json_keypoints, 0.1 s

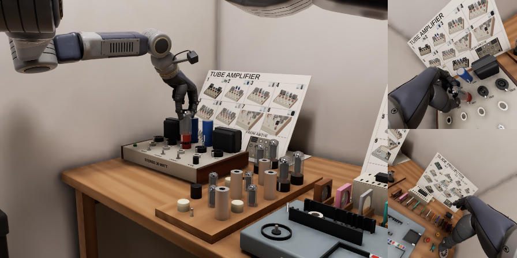R 481 -312 332, 0 0 -100, 100 0 0, 96, tips 15 -12 123, 21 106 124, 4 106 125, -13 107 122, -28 104 102. L 607 393 152, 0 -1 -100, -99 -16 0, 29, tips 15 -23 125, 23 -67 125, 6 -67 125, -10 -43 56, -22 -42 51. Base. Camera -147 -355 342, 71 67 -22, 69 -73 0
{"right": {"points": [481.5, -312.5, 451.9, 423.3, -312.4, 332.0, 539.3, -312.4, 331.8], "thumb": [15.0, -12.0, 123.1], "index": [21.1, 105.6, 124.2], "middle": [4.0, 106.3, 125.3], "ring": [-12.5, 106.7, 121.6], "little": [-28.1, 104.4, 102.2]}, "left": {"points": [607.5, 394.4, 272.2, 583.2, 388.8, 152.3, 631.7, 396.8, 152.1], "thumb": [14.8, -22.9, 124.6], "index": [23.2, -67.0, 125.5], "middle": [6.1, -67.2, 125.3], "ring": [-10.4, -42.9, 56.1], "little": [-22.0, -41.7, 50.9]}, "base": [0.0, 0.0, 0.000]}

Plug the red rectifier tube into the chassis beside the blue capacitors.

{"right": {"points": [481.4, -312.8, 452.0, 423.1, -312.4, 332.2, 539.1, -312.5, 331.9]}, "left": {"points": [607.4, 394.4, 270.9, 590.4, 390.1, 150.9, 624.2, 395.6, 150.8], "thumb": [16.5, -41.4, 119.5], "index": [22.2, -58.0, 122.5], "middle": [6.1, -59.3, 122.2], "ring": [-10.5, -43.2, 56.0], "little": [-21.5, -41.7, 50.9]}, "base": [-0.1, 0.0, 0.000]}
